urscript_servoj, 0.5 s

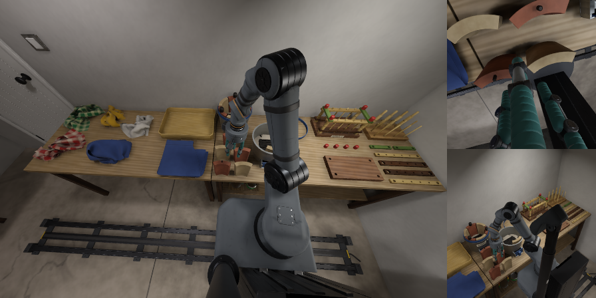R joints 5 -37 24 132 -1 30 -7, 434 143 213, -5 3 -100, 43 -90 -5, 49. Torso joints 819. Base. Camera 10 173 900, 54 3 -84, 6 -100 0
servoj([0.0842, -0.6523, 0.4149, 2.3001, -0.0226, 0.5298, -0.1159])
rq_move(157)
set_torso([0.819])
set_base([0.000, 0.000, 0.0000])

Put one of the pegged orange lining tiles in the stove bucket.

servoj([0.0771, -0.7530, 0.5348, 2.1860, -0.0067, 0.5575, -0.7035])
